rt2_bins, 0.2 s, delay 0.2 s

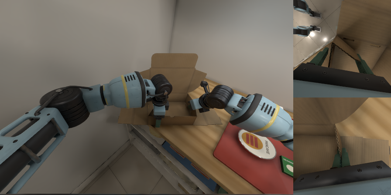R 576 -253 29, 50 13 -85, 27 -96 1, 3. L 501 -55 28, -1 0 -100, 100 -1 -1, 84. Base. Head 0 45. Camera 179 0 494, 71 0 -71, 0 -100 0

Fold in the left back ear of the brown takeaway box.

0 128 128 128 128 128 128 254 129 134 160 124 127 118 94 128 128 128 128 128
